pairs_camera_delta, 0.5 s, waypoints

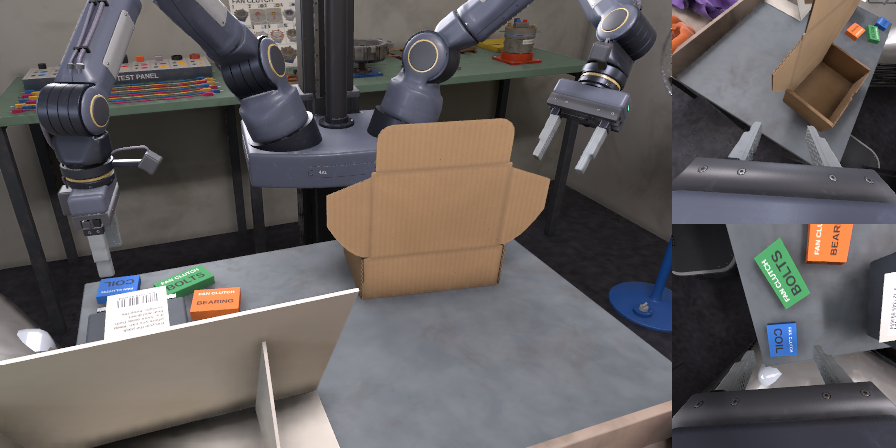R -347 45 812, 1 88 47, 23 46 -86, 79. L 359 -105 848, -46 89 1, -71 -38 59, 60. Base. Camera 495, -1 -88 -47

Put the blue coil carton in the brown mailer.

R: position x=-1 y=+52 z=+29 rotation rx=-0.3 ry=+0.5 rz=+0.5 grip=-3 | L: position x=+0 y=+0 z=+0 | base forward=+0 left=+0 turn_left=+0.0
